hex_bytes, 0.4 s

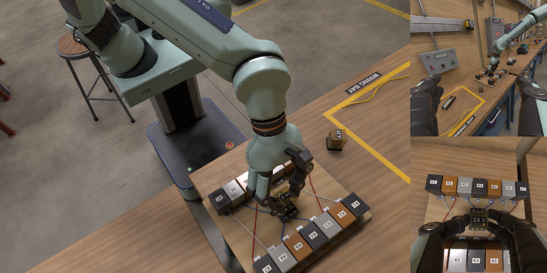R 98 536 209, 18 91 -38, -86 -4 -51, 28, tips 0 -25 175, 15 26 178, -15 26 177. L 317 309 707, -21 15 -97, -97 9 22, 152, tips 0 92 177, 15 -91 178, -15 -91 178. Camera 1513, -11 81 58, 99 13 0

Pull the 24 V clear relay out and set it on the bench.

85780C74E86A7DE82FE958008008008008008008008008008008007FE801800800000800800800800800800800800800
